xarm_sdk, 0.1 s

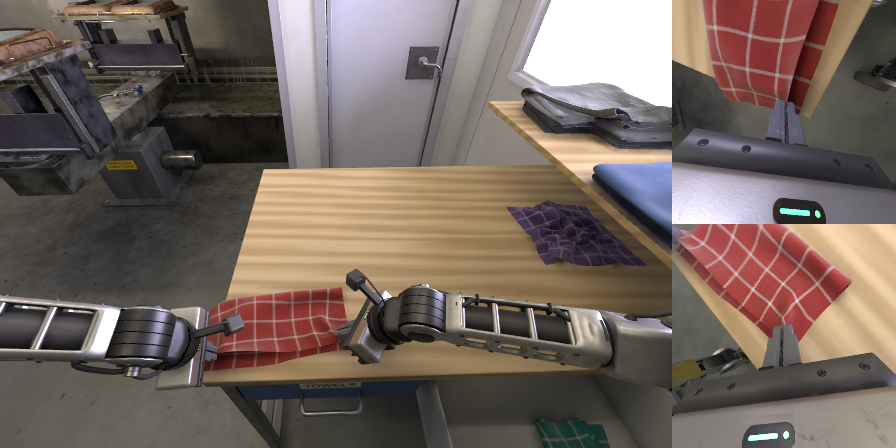R 380 -14 833, 27 51 -82, 88 -47 -1, 2. L 341 232 832, 30 1 -96, -95 -10 -29, 2. Base. Head 0 43. Camera 123 0 1361, 73 0 -68, 0 -100 0
right.set_servo_cartesian([379.7, -14.3, 832.8, -179.6, -35.1, 61.5])
right.set_gripper_position(14)
left.set_servo_cartesian([341.1, 232.5, 832.0, -162.8, -1.3, -84.5])
left.set_gripper_position(13)
base.move(0.0, 0.0, 0.0)
head.move(-0.1, 43.0)

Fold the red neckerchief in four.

right.set_servo_cartesian([372.6, -15.4, 823.8, -179.6, -35.7, 61.5])
right.set_gripper_position(4)
left.set_servo_cartesian([332.0, 232.5, 824.0, -162.4, -1.4, -84.5])
left.set_gripper_position(3)
